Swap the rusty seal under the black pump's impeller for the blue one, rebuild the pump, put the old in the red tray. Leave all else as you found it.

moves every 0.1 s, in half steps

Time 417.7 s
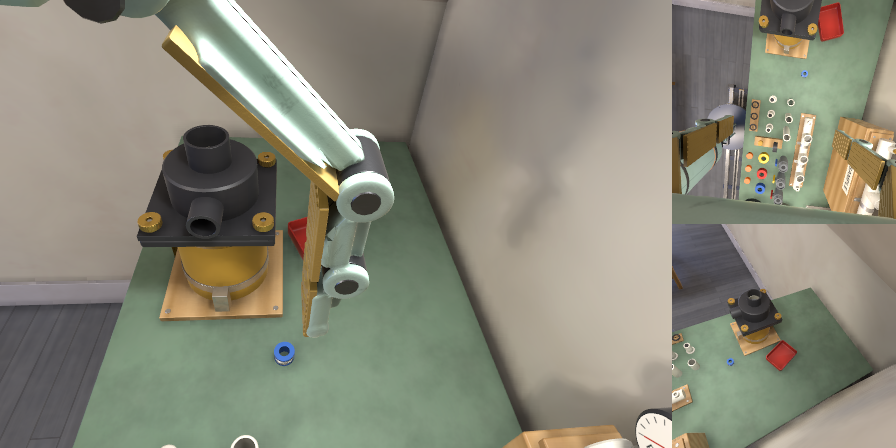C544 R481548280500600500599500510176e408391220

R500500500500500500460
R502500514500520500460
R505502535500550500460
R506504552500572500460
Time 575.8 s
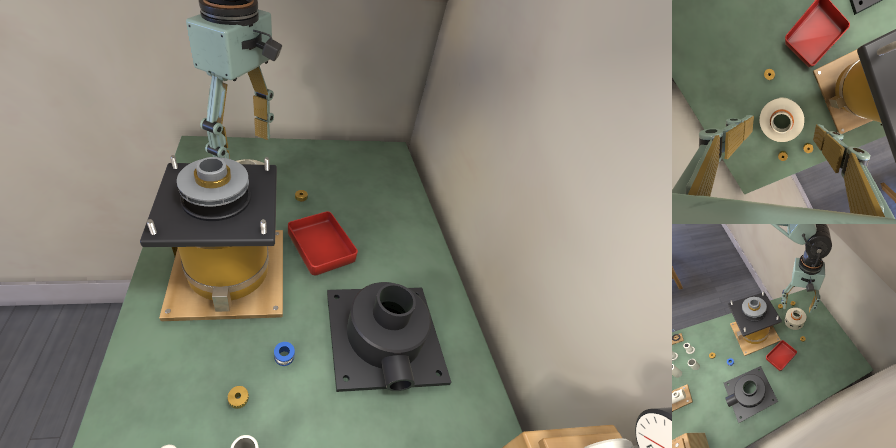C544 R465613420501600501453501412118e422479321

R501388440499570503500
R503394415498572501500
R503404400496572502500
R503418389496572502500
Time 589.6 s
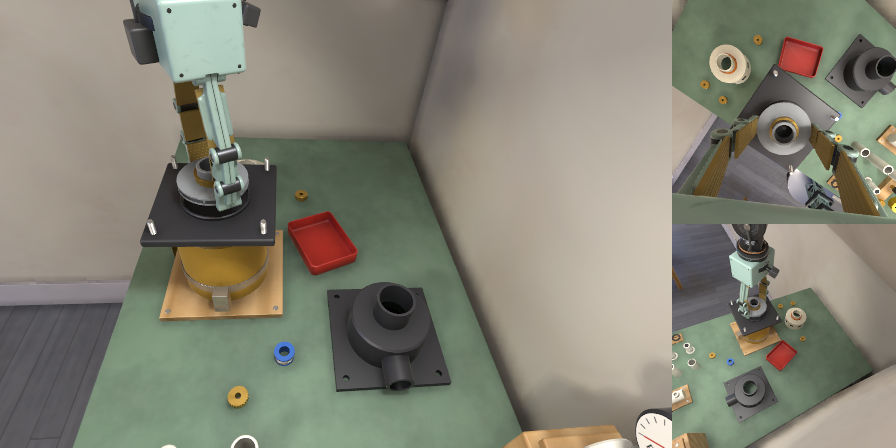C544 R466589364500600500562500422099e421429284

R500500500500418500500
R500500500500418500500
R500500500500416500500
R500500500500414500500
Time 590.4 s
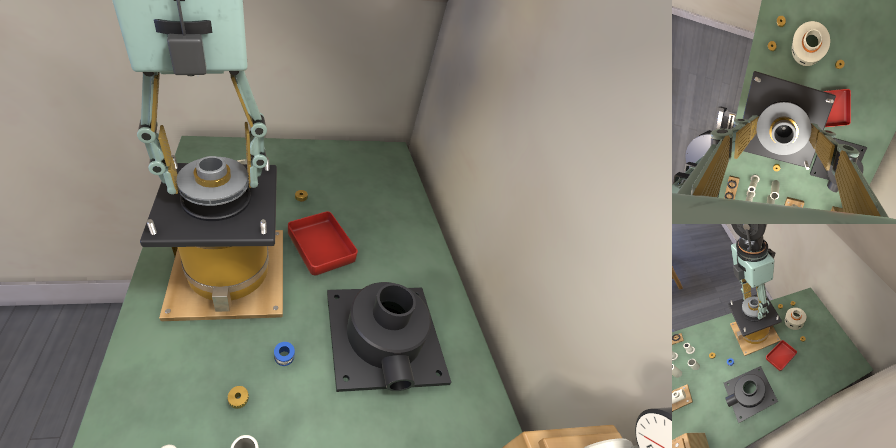C544 R466589364500600500595500531099e421429284

R500500500500414500500
R500500500500414500500
R500500500500414500500
R500500500500414500500
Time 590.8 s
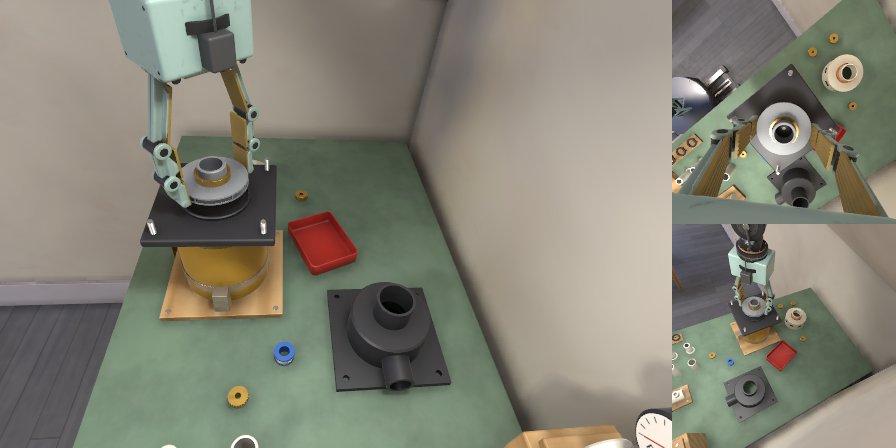C544 R466589364500600500559500581099e421429284

R500500500500414500500
R500500500500414500500
R500500500500414500500
R500500500500414500500
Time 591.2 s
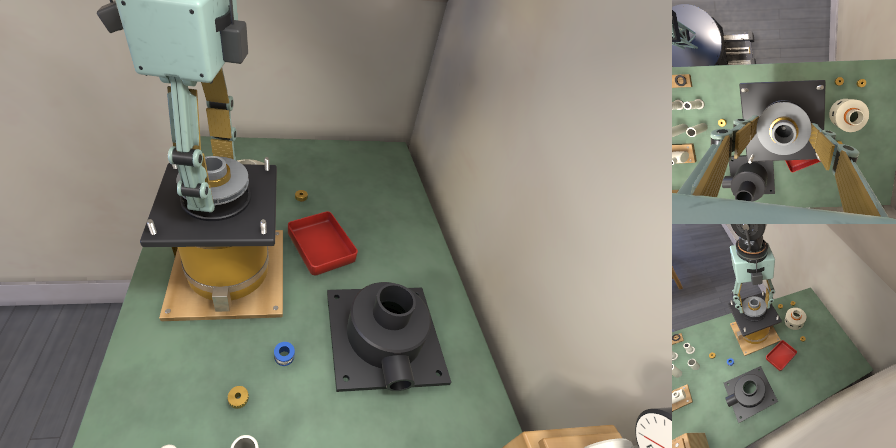C544 R466589364500600500500500600099e421429284

R500500500500414500500
R500500500500414500500
R500500500500414500500
R500500500500422500500
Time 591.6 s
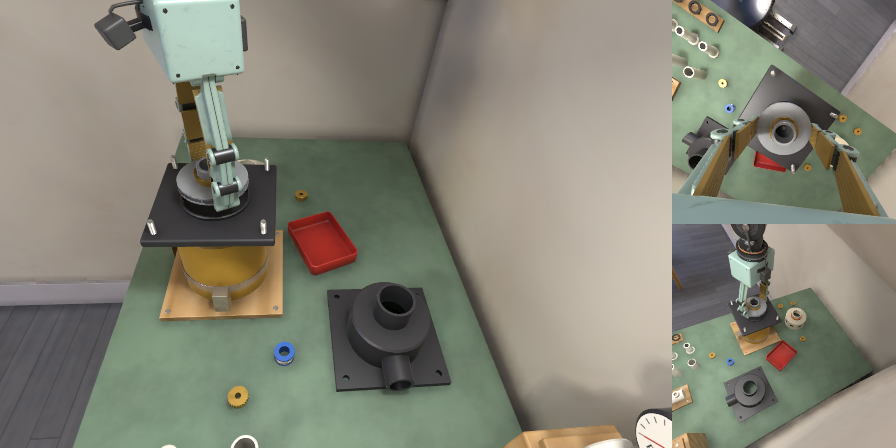C544 R466589364500600500442500581099e421429284

R500500500500450500500
hold
hold
R500500500500500500510
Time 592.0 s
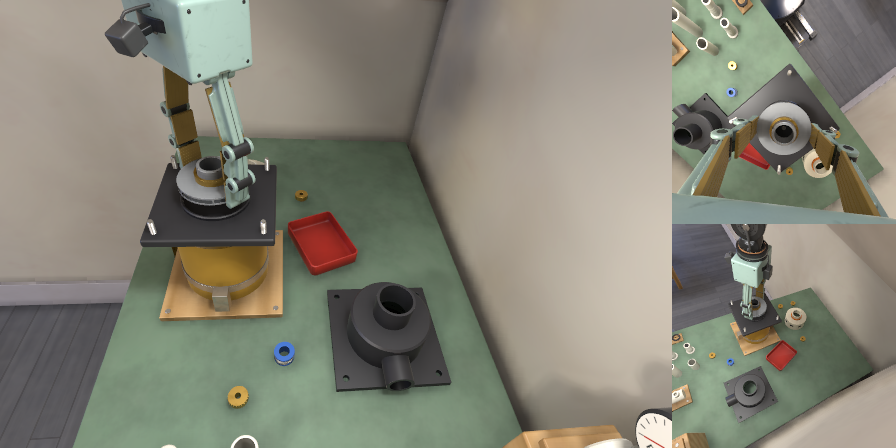C544 R466589364500600500425500566099e421429284

hold
hold
hold
hold
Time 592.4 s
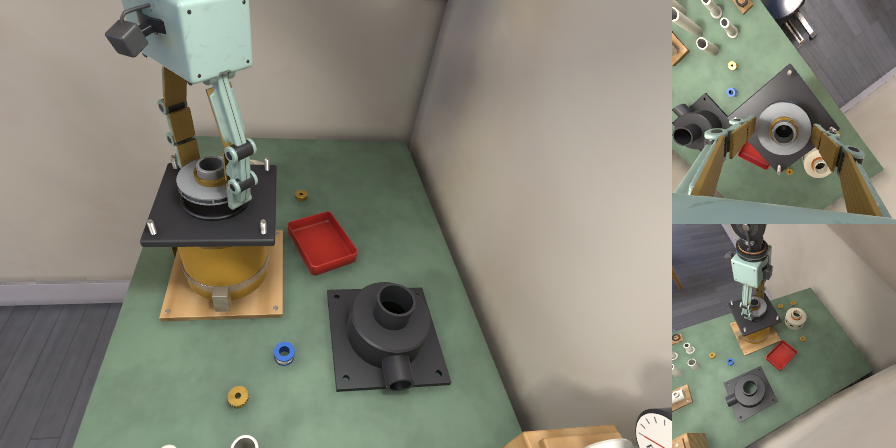C544 R466589364500600500425500566109e421429284

R500500500500522500500
R500500500500556500500
R500500500500578500500
R500500500500584500500
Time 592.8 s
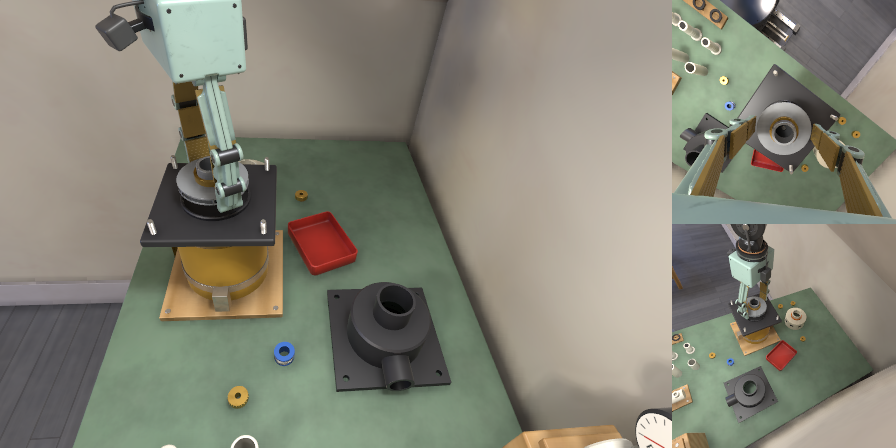C544 R466589364500600500451500587109e421429284

R500500500500584500500
R500500500498586501500
R500500500498584501500
R500500500500584500500
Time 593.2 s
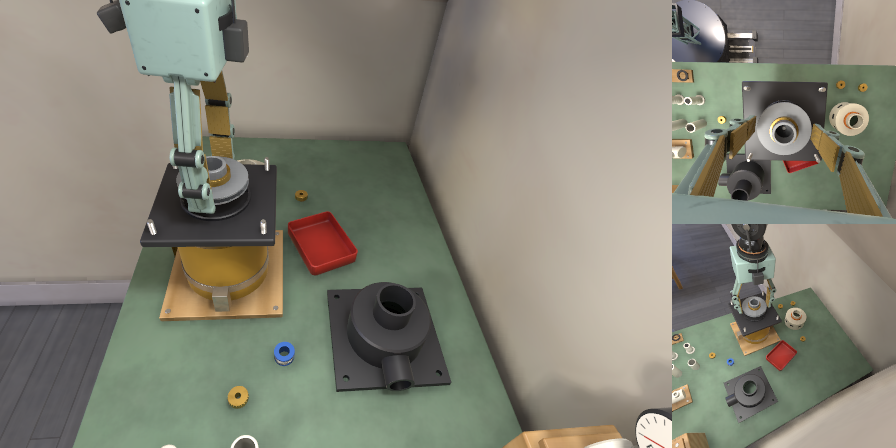C544 R466589364500600500510500600109e421429284

R500500500500584500500
R500500500500584500500
R501500502500584500500
R500500500500584500500
